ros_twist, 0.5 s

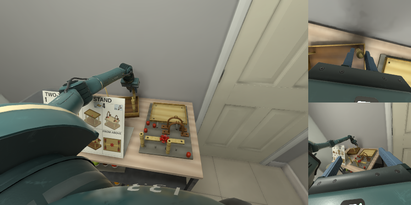R 343 -233 1201, 45 89 -7, 88 -45 -12, 110. L 587 558 935, 33 16 -93, 44 -90 0, 32. Base. Head 34 40. Camera 100 48 1411, 63 43 -65, 56 -83 0

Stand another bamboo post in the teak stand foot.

right_twist: {linear: {x: 0.000, y: 0.000, z: 0.000}, angular: {x: 0.00, y: 0.00, z: 0.00}}
right_gripper: {position: 0.110}
left_twist: {linear: {x: -0.077, y: -0.087, z: 0.156}, angular: {x: 0.01, y: -0.01, z: -0.09}}
left_gripper: {position: 0.035}
cmd_vel: {linear: {x: 0.000, y: 0.000}, angular: {z: 0.000}}
head: {pan: 0.00, tilt: 0.00}
